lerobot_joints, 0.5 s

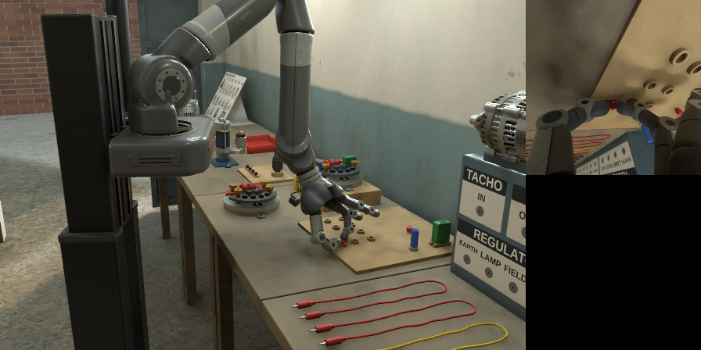R joints -31 49 -13 138 28 -33 -28, 482 49 821, 44 -16 -88, 69 69 23, 10, tips 0 -18 158, 30 124 158, 0 15 161, -30 125 157. Torso joints 844. Base. Camera 256 -1108 1353, 2 96 -29, 100 -3 -1
{"j1.pos": -30.8, "j2.pos": 48.9, "j3.pos": -12.9, "j4.pos": 138.1, "j5.pos": 27.8, "j6.pos": -33.0, "j7.pos": -28.3, "grip.pos": 6, "thumb_x.pos": 0.0, "thumb_y.pos": -18.2, "thumb_z.pos": 158.4, "index_x.pos": 30.3, "index_y.pos": 124.2, "index_z.pos": 157.5, "middle_x.pos": 0.0, "middle_y.pos": 14.7, "middle_z.pos": 160.8, "ring_x.pos": -30.3, "ring_y.pos": 125.0, "ring_z.pos": 156.7, "t1.pos": 844.2, "forward.pos": 0.0, "left.pos": 0.0, "turn_left.pos": 0.0}

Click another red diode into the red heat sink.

{"j1.pos": -30.3, "j2.pos": 44.6, "j3.pos": -13.6, "j4.pos": 139.5, "j5.pos": 25.7, "j6.pos": -29.2, "j7.pos": -30.2, "grip.pos": 0, "thumb_x.pos": 0.0, "thumb_y.pos": -16.2, "thumb_z.pos": 156.5, "index_x.pos": 30.3, "index_y.pos": 116.8, "index_z.pos": 163.8, "middle_x.pos": 0.0, "middle_y.pos": 9.5, "middle_z.pos": 158.0, "ring_x.pos": -30.3, "ring_y.pos": 117.7, "ring_z.pos": 163.0, "t1.pos": 844.2, "forward.pos": 0.1, "left.pos": 0.0, "turn_left.pos": 0.0}
